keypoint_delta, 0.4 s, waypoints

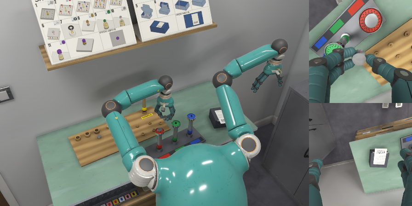R 568 971 1204, 0 100 0, -97 0 -26, 126, tips 0 -75 146, 12 74 147, -12 74 147. L 46 1146 1167, 0 100 0, -98 0 22, 17, tips 0 17 145, 12 -16 147, -12 -17 146. Base. Camera 1376, -1 67 74, 100 1 0

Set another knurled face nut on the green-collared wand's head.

R500500501500501499500501498 L556517502515501492488500510t500485494i500511496m500511496 B500500500
